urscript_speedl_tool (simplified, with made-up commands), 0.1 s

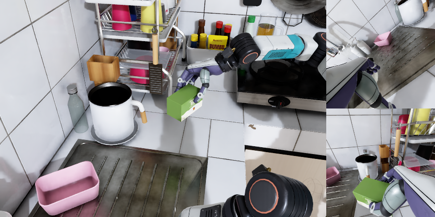R 74 498 730, -41 77 -49, -78 -1 63, 55, tips 16 11 123, 21 81 123, 4 80 123, -12 79 119, -28 79 107. L 68 546 281, 1 100 0, 98 0 -20, 93, tips 15 10 122, 21 -103 119, 4 -105 123, -13 -106 119, -28 -102 98. Camera 648, 0 60 80, 100 0 0

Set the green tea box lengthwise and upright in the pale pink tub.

right: speedl(in_tool([0.177, -0.021, 0.146, -0.16, -0.03, 0.17]), a=5)
right: rq_move(146)
right: set_thumb([0.000, 0.000, 0.000])
right: set_index([0.000, 0.000, 0.000])
right: set_middle([0.000, 0.000, 0.000])
right: set_ring([0.000, 0.000, 0.000])
right: set_little([0.000, 0.000, 0.000])
left: speedl(in_tool([0.000, 0.000, 0.000, 0.00, 0.00, 0.00]), a=5)
left: rq_move(0)
left: set_thumb([0.000, 0.000, 0.000])
left: set_index([0.000, 0.000, 0.000])
left: set_middle([0.000, 0.000, 0.000])
left: set_ring([0.000, 0.000, 0.000])
left: set_little([0.000, 0.000, 0.000])
